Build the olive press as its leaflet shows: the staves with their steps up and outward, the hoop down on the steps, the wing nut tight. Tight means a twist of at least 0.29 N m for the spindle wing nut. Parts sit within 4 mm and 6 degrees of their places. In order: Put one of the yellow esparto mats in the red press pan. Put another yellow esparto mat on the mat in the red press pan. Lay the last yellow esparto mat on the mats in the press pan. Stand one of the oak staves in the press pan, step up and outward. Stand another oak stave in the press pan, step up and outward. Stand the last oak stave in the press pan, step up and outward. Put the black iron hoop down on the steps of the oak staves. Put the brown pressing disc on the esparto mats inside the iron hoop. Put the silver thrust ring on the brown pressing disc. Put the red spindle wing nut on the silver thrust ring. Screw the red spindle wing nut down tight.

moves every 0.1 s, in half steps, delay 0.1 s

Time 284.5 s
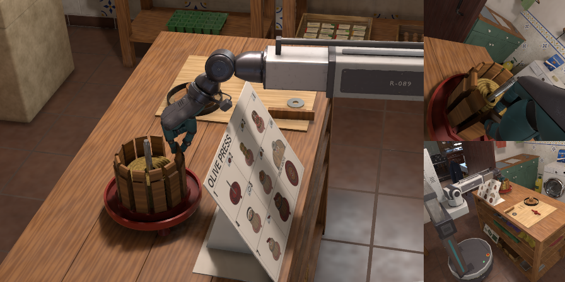C535 R472741585497600501404497473000t516541621i516562622m507532570r492529565l483531557e524693592

hold
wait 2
Rt500505498i500495499r500500499
Rt500499500i500499500r500500499
Ri500501500r499500500
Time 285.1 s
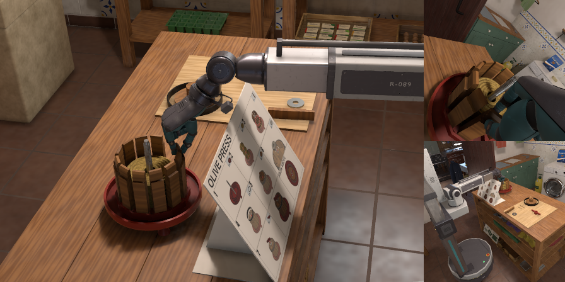C535 R472741585496600502404496473000t515540621i516563622m507532570r493529565l483531557e525693592

Rt500499500r499500500
Rt500499500i500501500r500500499
Ri500501500r500500499
Rt500499500i500502500
Rt500499500i500501500
hold
Rt500496500m500501507r500500503l500500505
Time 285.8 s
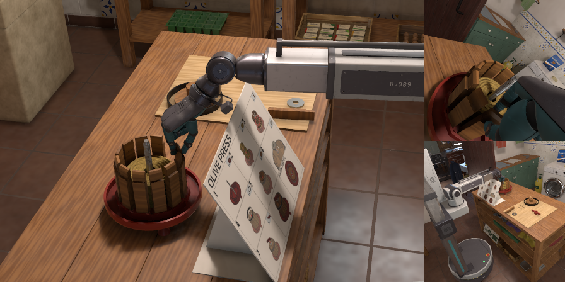C535 R472742585496600502404496473000t515539621i516564623m507532570r492529565l483531557e525693592

Rt500493500i499501500
Rm500500508r499501509l499501509
Rm500502508l499501506
Ri500499500m500502507r499501506
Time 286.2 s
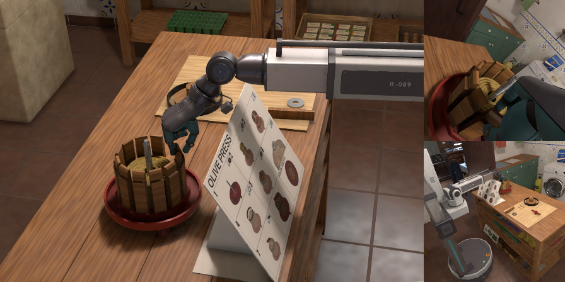C535 R472742585496600502404496473001t515532621i515565623m507533578r492530572l482531564e525693592

Rm499503506r500501503l500501502
R498490501m499502504r500501503l500501505
R498476501t500499501
R499454503
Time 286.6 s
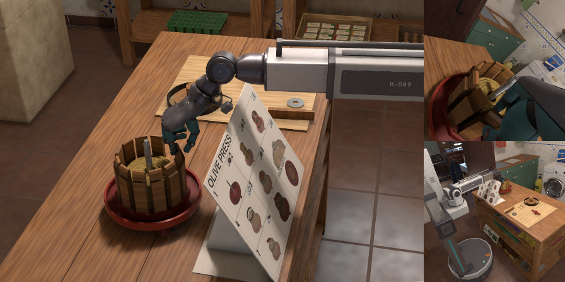C535 R472740585496600502404496473003t515532621i515564623m506536586r491531577l482532569e525692592

R499434503500498500500
R504420516500496500500
R510416540502490499500
R518442570504482500500
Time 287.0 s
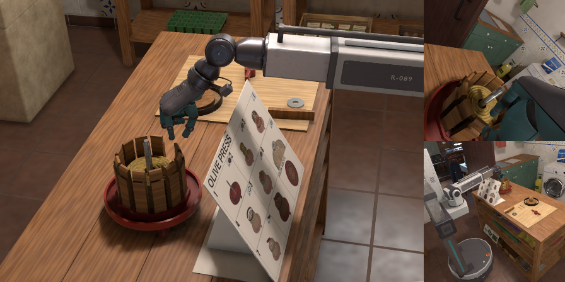C535 R473726587496600502404496471004t515531622i515564623m506536586r491531578l482532570e525678596

R525490600505474502500
R532528617508470502500
R533546619508470502500
R536550617508470502500
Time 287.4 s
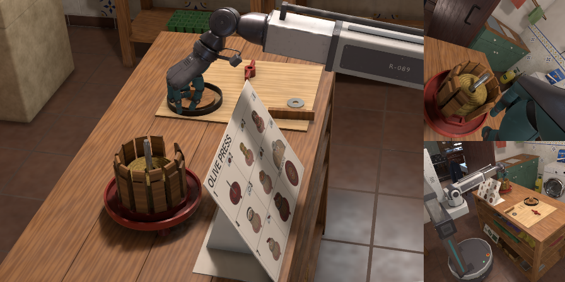C535 R479725608493600507412497453004t515531622i515564622m506536586r491531578l482532570e529680617

R545550612509468504500
R561548603509468504500
R576546593509468504500
R590542578507468505500
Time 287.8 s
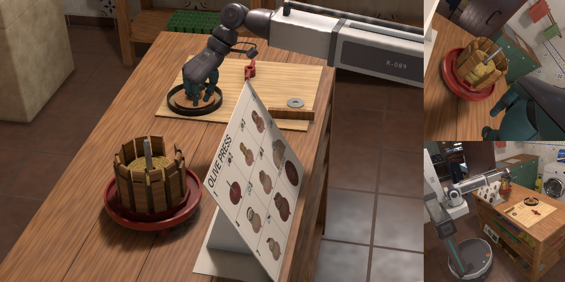C535 R489735631488599510425498433004t515531622i515564623m506536586r491531578l482532570e538689638

R603536564507468505500
R614534554507468505500
R618534550507468505500
R617534548506470503500
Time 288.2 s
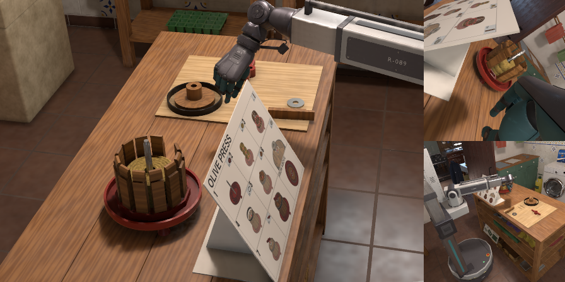C535 R512743644479597511443498418004t515531622i515564622m506536586r491531578l481532570e557695650

R617532548506470503500
R617532548506468506500
R617534548505468504500
R617536548505470504500
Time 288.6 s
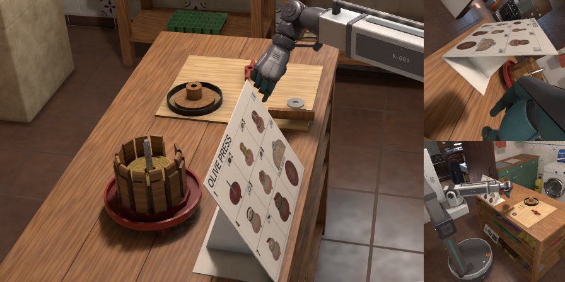C535 R537750654471595510464499407004t515531622i515564622m506536586r491531578l481532570e577701659

R614538547504474503500
R600542541503480501500
R580546534502486499500
R555546522
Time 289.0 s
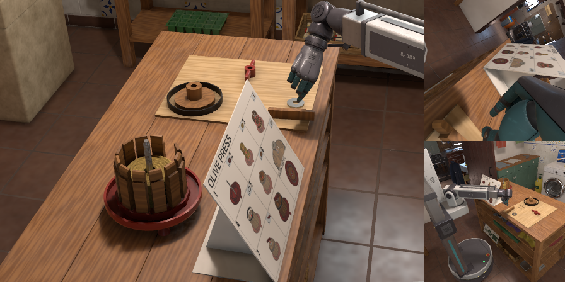C535 R559758663466594506480499402004t515531622i515564622m506536586r491531578l481532570e593709668

R529540512501498497500
R510528506
hold
hold
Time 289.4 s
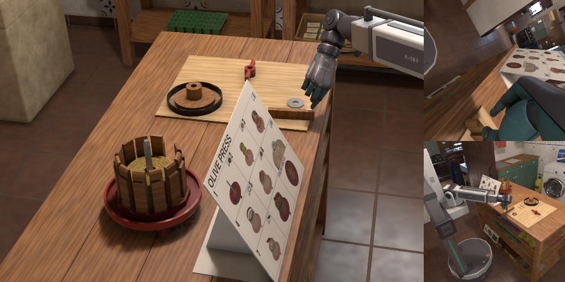C535 R565765666466594506482500402004t515531622i515564623m506536586r491531578l481532570e596713670

hold
hold
hold
R497500499
R496500497
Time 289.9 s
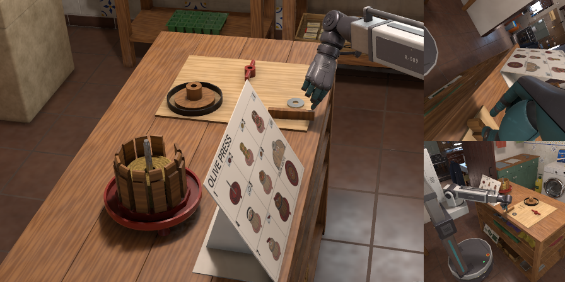C535 R565765666466594506482500402004t515531622i515564622m506536586r491531578l481532570e596713669

hold
hold
R498502501
R498504501
R497514504
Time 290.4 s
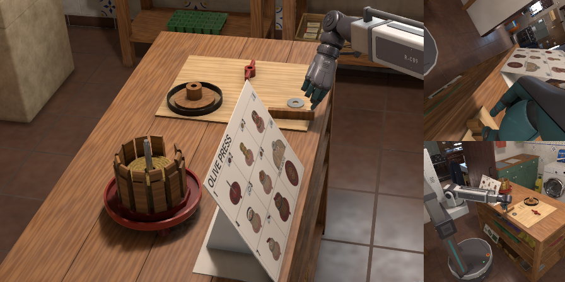C535 R565765666466594506482500402004t515531622i515564622m506536586r491531578l481532570e595713669

R496526505
R491534505
R488534502t500503500i500498500
R488530502t500506499i501495499
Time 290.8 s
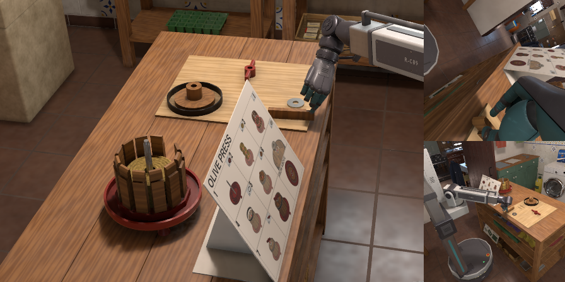C535 R564771667466594506482500402004t515531622i515564622m506536586r491531578l481532570e594719670

R489526501
Rt500504500
Ri500501500
R498500501t500498500i499504501
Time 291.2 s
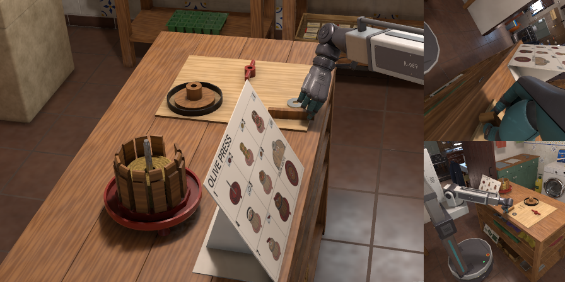C535 R563775667466594506482500402000t515536622i516560622m506536586r491531578l481532570e593721671

hold
hold
Ri500498500
Ri500496499
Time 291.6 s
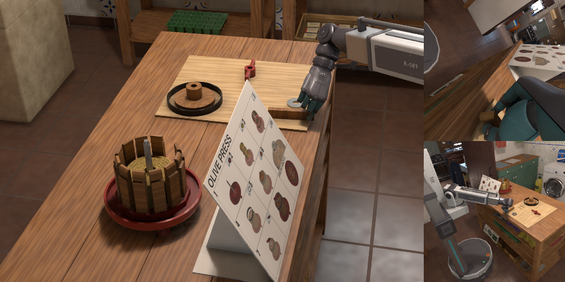C535 R563775667466594506482500402001t515534622i516563622m506536586r491531578l481532570e593722671

Ri501495499
hold
Ri499503500
Ri499504501
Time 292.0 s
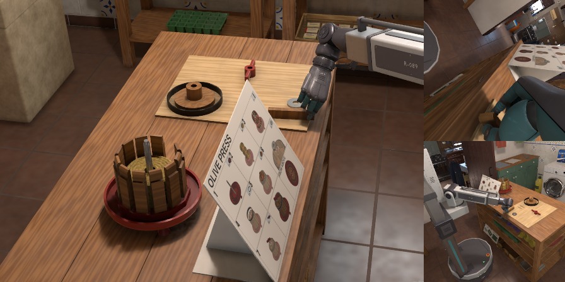C535 R563775667466594506482500402000t515534622i516559622m506536586r491531578l481532570e593722671

Ri499505501
hold
Ri500499500
Ri500496499
Ri501495499
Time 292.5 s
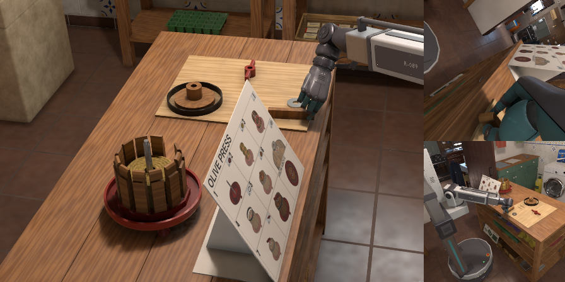C535 R563775667466594506482500402000t515534622i516562622m506536586r491531578l481532570e593722671

hold
Ri499503500
Ri499504501
Ri499504501
hold
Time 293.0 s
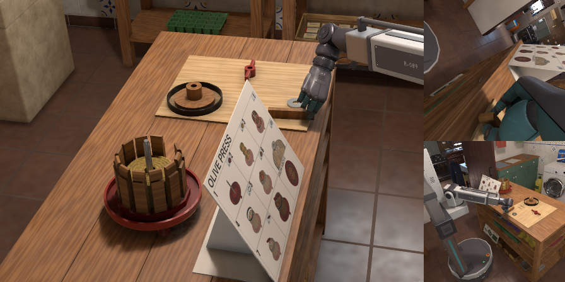C535 R563775667466594506482500402001t515534622i516563622m506536586r491531578l481532570e593722671

Ri500499500
Ri500496499
Ri501495499
hold
Ri499503500
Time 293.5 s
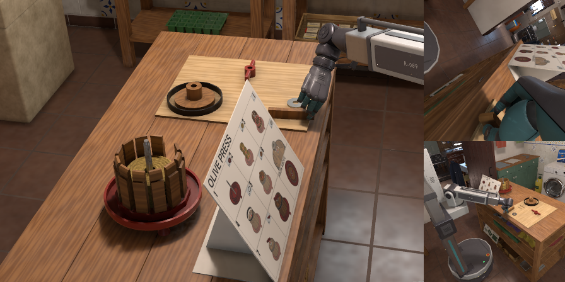C535 R563775667466594506482500402000t515534622i516560622m506536586r491531578l481532570e593722671

Ri499504501
Ri499504501
Ri499502500
Ri500499500
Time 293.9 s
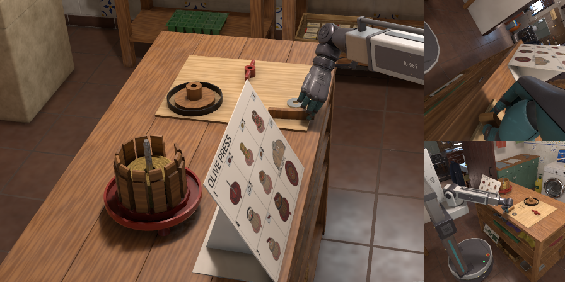C535 R563775667466594506482500402001t515534622i515564622m506536586r491531578l481532570e593722671

hold
Ri500501500
Ri500498500
Ri500496499
Ri500497499
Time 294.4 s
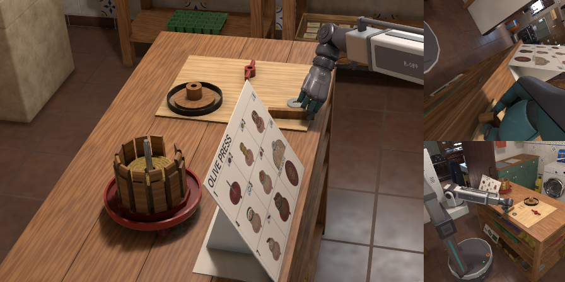C535 R563775667466594506482500402000t515534622i516563622m506536586r491531578l481532570e593722671

Ri500497499
Ri499504501
Ri499505501
hold
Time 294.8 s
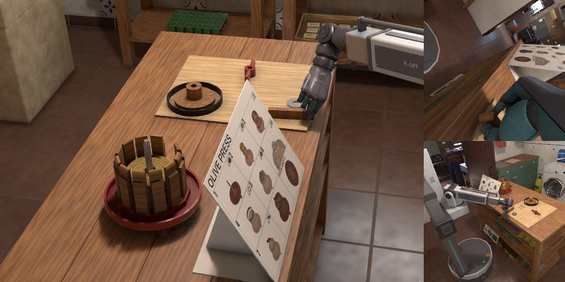C535 R563775667466594506482500402000t515534622i516562622m506536586r491531578l481532570e593722671

Ri500499500
Ri500497499
Ri500496499
Ri500499500
Ri499503501
hold
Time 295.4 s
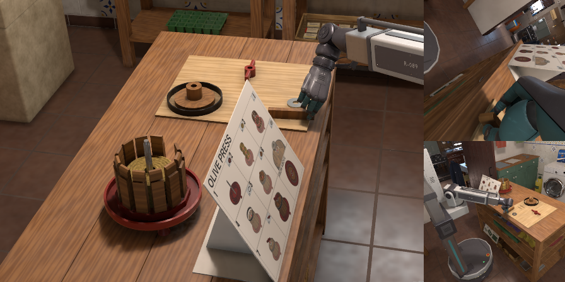C535 R563775667466594506482500402000t515534622i516561622m506536586r491531578l481532570e593722671

Ri500499500
Ri500496499
Ri501495499
hold
Ri499504501
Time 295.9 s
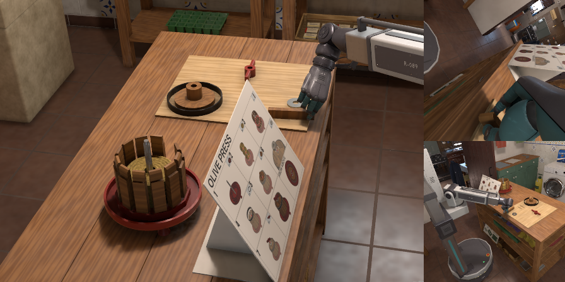C535 R563775667466594506482500402000t515534622i516559621m506536586r491531578l481532570e593722671

hold
Ri499503500
Ri500497499
Ri500499500
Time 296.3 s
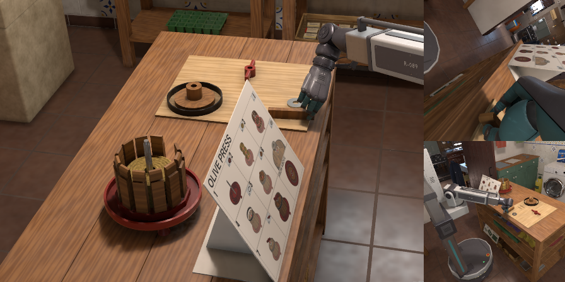C535 R563775667466594506482500402000t515534622i516562622m506536586r491531578l481532570e593722671

Ri499503501
Ri499503501
Ri500499500
Ri500496499
Ri501495499
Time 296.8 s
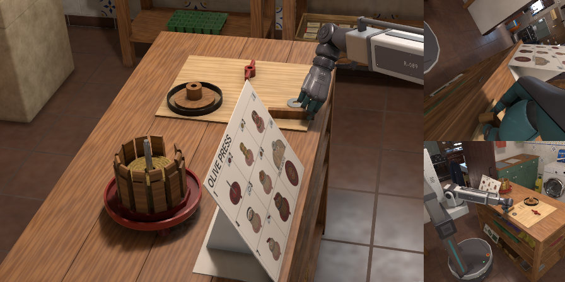C535 R563775667466594506482500402000t515534622i516562622m506536586r491531578l481532570e593722671

hold
Ri499503500
Ri499504501
Ri499505501
hold
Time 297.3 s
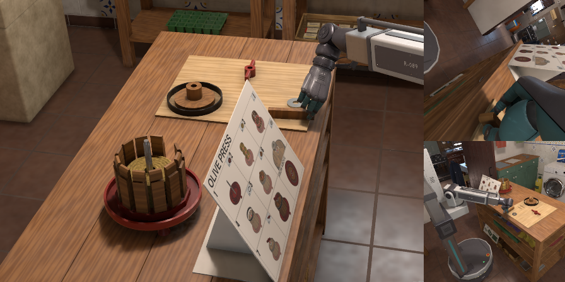C535 R563775667466594506482500402000t515534622i516563622m506536586r491531578l481532570e593722671

Ri500499500
Ri500496499
Ri501495499
hold
Ri499503500
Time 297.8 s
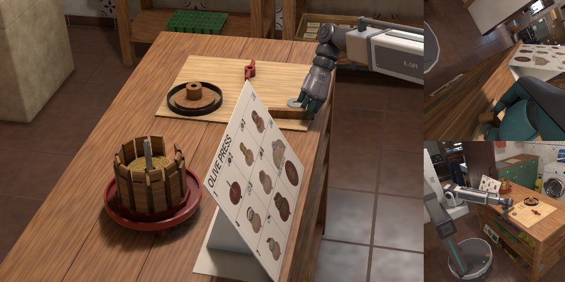C535 R563775667466594506482500402000t515534622i516560622m506536586r491531578l481532570e593722671

Ri499504501
Ri499504501
hold
Ri500498500
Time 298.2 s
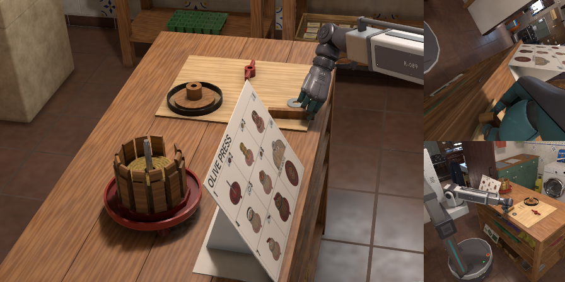C535 R563775667466594506482500402001t515534622i515564622m506536586r491531578l481532570e593722671

Ri500496499
Ri501495499
hold
Ri499503500
Ri499504501
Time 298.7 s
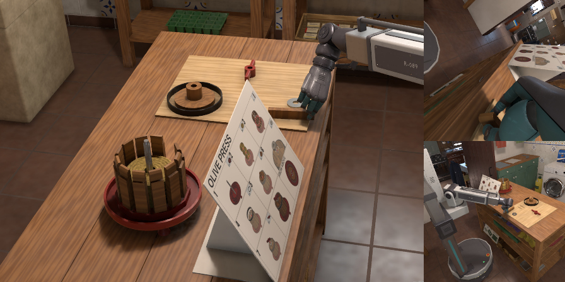C535 R563775667466594506482500402000t515534622i516560622m506536586r491531578l481532570e593722671

Ri499504501
Ri499503500
Ri500499500
Ri500499500
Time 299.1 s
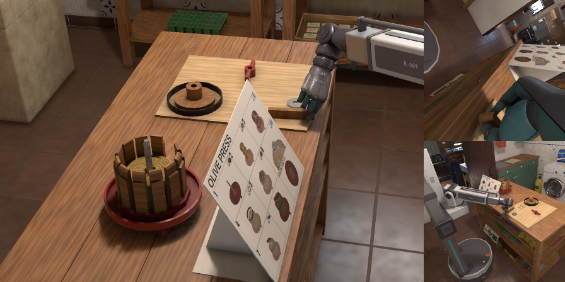C535 R563775667466594506482500402001t515534622i515564622m506536586r491531578l481532570e593722671

Ri500501500
Ri500499500
Ri500496499
hold
Ri500497499
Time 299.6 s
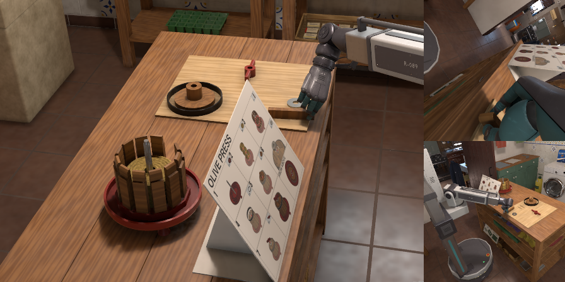C535 R563775667466594506482500402000t515534622i516561622m506536586r491531578l481532570e593722671

Ri499503500
Ri499505501
Ri499505501
hold
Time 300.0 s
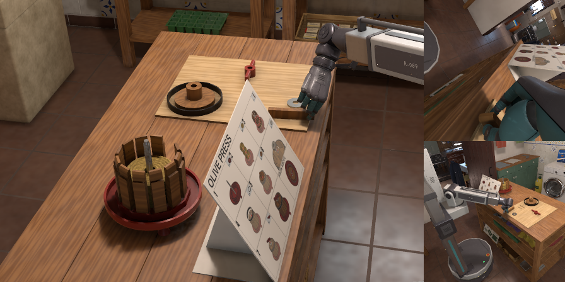C535 R563775667466594506482500402001t515534622i515564622m506536586r491531578l481532570e593722671

Ri500499500
Ri500499500
hold
Ri500497499
Ri500495499
Ri500498500
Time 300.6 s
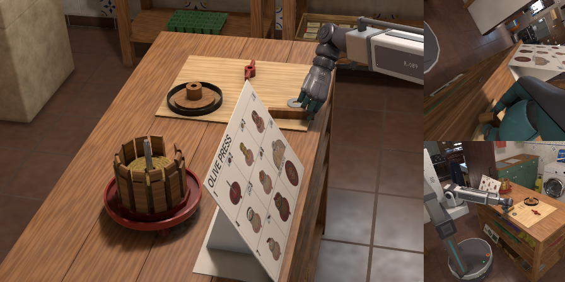C535 R563775667466594506482500402000t515534622i516562622m506536586r491531578l481532570e593722671

Ri499503500
Ri499502500
Ri500498499
Ri500498500
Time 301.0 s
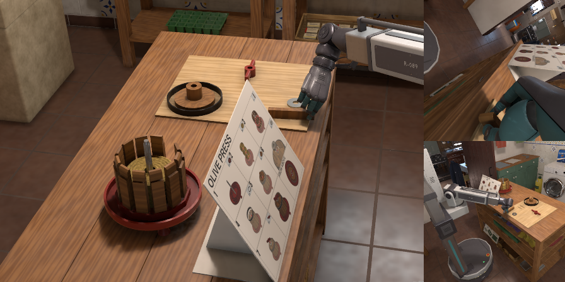C535 R563775667466594506482500402000t515534622i516562622m506536586r491531578l481532570e593722671

Ri499503500
Ri499504501
Ri500499500
Ri500496499
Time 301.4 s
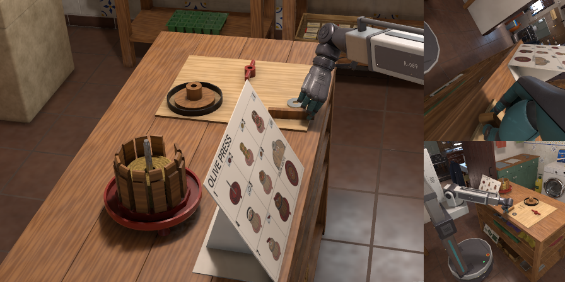C535 R563775667466594506482500402001t515534622i515564622m506536586r491531578l481532570e593722671

Ri501495499
hold
Ri499504501
hold
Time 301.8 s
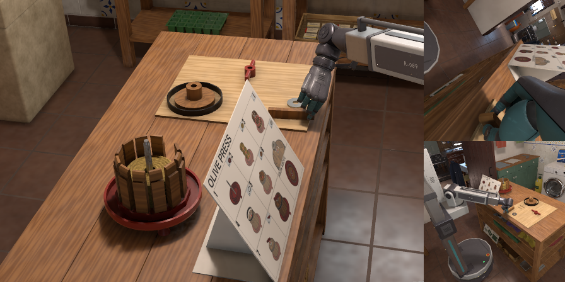C535 R563775667466594506482500402000t515534622i516560622m506536586r491531578l481532570e593722671

Ri499503500
Ri500497499
Ri500499500
Ri499503501
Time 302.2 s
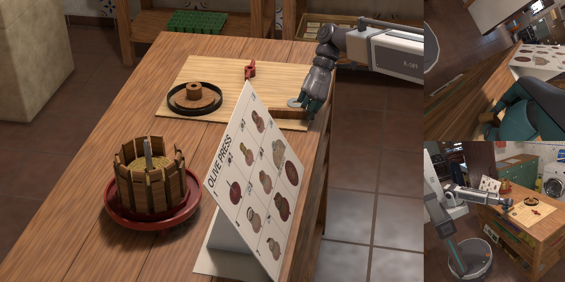C535 R563775667466594506482500402000t515534622i516561622m506536586r491531578l481532570e593722671

Rt500499500i499503501
Ri500499500
Ri500496499
Ri501495499
hold
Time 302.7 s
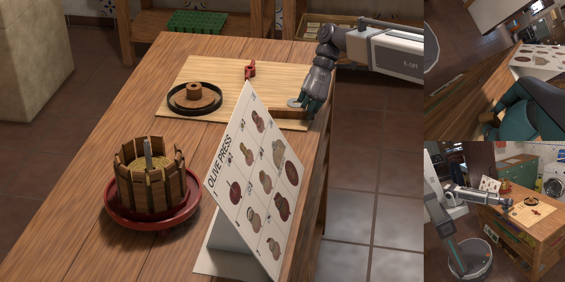C535 R563775667466594506482500402000t515533622i516560622m506536586r491531578l481532570e593722671

Ri499503501
hold
hold
Ri500498499
Ri501496499
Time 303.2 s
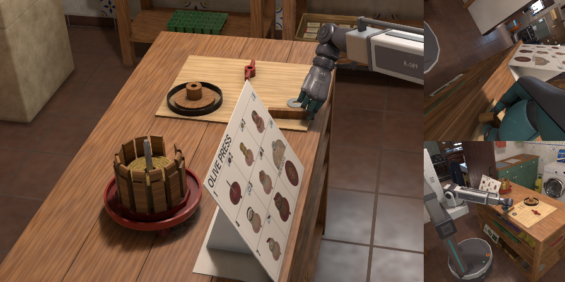C535 R563775667466594506482500402001t515533622i516563622m506536586r491531578l481532570e593722671

Ri500499500
Ri499504501
hold
Ri500499500
